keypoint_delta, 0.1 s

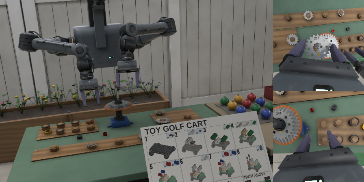R -259 465 1430, 16 88 -46, -95 0 -33, 59. L -67 377 1411, -4 88 -48, -100 0 8, 84. Base. Camera 581, -2 28 96, 100 6 0

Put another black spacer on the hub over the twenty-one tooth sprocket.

R456528498495500494492500503 L460503497513500496493500503 B500500500
